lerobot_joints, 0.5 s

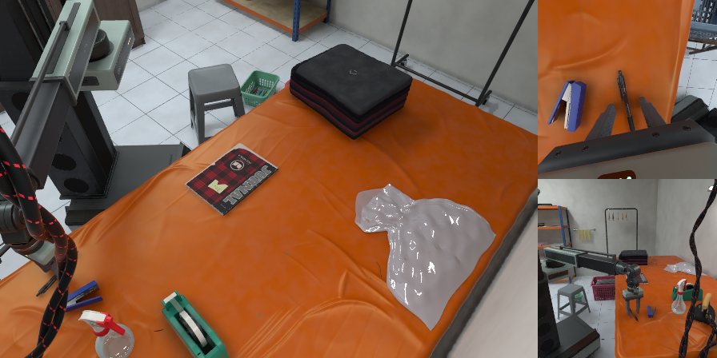R joints 86 299 0 -90 32, 109 -816 819, -1 0 -100, -89 46 1, 50. Torso joints 575. Camera 651 -1316 1778, 3 64 -77, 100 -4 0
{"j1.pos": 85.8, "j2.pos": 299.4, "j3.pos": -0.3, "j4.pos": -90.2, "j5.pos": 31.7, "grip.pos": 46, "t1.pos": 575.3}

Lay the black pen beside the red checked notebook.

{"j1.pos": 85.8, "j2.pos": 299.3, "j3.pos": -0.3, "j4.pos": -90.2, "j5.pos": 31.7, "grip.pos": 46, "t1.pos": 570.0}
